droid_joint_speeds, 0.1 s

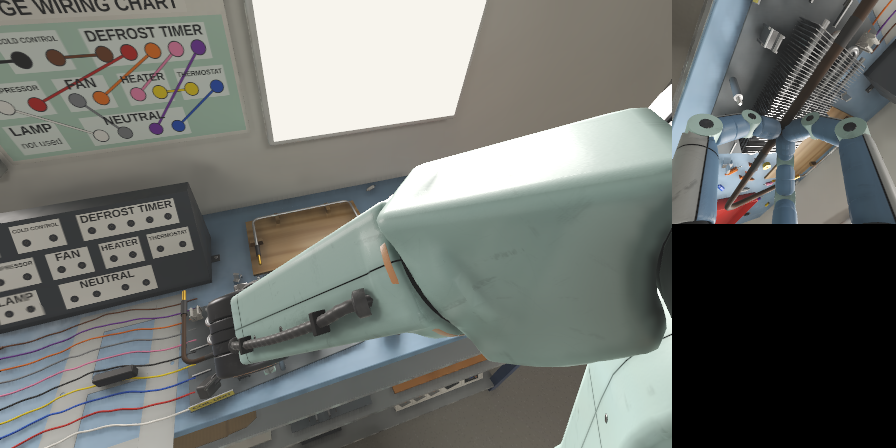R joints -44 1 132 -56 28 86, 335 238 120, 46 4 -89, 89 8 46, 1, tips 0 -12 131, 5 4 132, -5 5 132. Torso joints 210. Base. Camera 54 188 632, 69 -22 -69, -30 -95 0

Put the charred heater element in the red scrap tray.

[-0.02, 0.02, -0.02, -0.01, 0.02, 0.02, 0.79, 0.000, 0.000, 0.000, 0.000, 0.000, 0.000, 0.000, 0.000, 0.000, 0.000, 0.000, -0.099, 0.00]
